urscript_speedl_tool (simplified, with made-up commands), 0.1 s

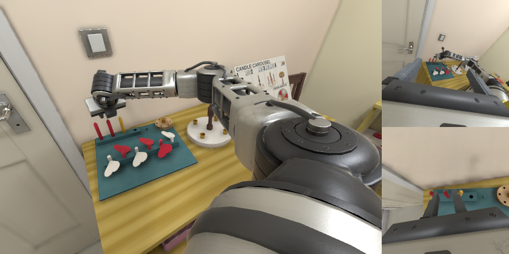R -315 335 538, -41 73 54, 80 0 61, 31. L -346 -14 -64, 9 17 98, 98 -20 -5, 110. Base. Head -58 37. Camera 486, 0 60 80, 100 0 0

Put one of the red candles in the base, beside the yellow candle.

right: speedl(in_tool([-0.019, -0.012, 0.060, 0.00, 0.00, 0.00]), a=5)
right: rq_move(183)
left: speedl(in_tool([0.000, 0.000, 0.000, 0.00, 0.00, 0.00]), a=5)
left: rq_move(0)
set_base([0.000, 0.000, 0.00])
set_head([0.00, 0.00])
